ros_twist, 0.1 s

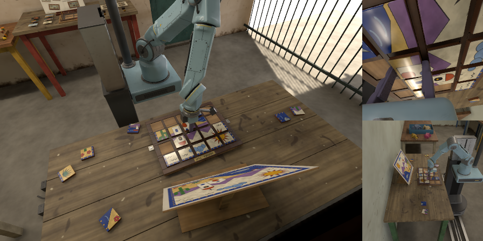R 90 -437 35, -7 -7 -99, 1 -100 7, 51. Base. Camera -113 -899 656, 22 63 -75, 93 -37 -4

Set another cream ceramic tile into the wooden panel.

twist: {linear: {x: -0.005, y: -0.007, z: -0.011}, angular: {x: 0.18, y: -0.07, z: 0.00}}
gripper: {position: 0.046}
cmd_vel: {linear: {x: 0.000, y: 0.000}, angular: {z: 0.00}}
